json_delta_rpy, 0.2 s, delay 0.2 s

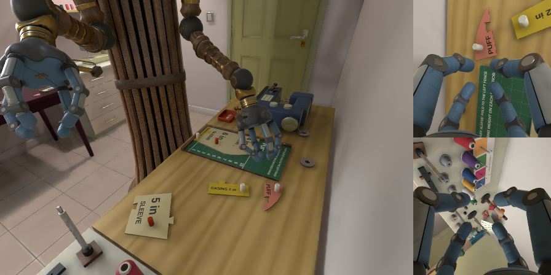R 642 -188 375, 74 7 -67, 67 -18 72, 60, tips 0 -40 179, 39 0 179, 0 39 179, -39 0 179. L 544 358 99, 62 10 -78, 2 -99 -11, 42, tips 0 31 179, 31 0 179, 0 -31 178, -31 0 179. Base. Camera 1058 36 557, -82 18 -55, 24 97 -5

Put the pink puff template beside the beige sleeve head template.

{"right": {"grip": 0.31}, "left": {"position": {"x": 15.7, "y": 1.8, "z": -2.2}, "rotation": {"roll": -6.0, "pitch": 2.7, "yaw": 4.9}, "grip": 0.21}}
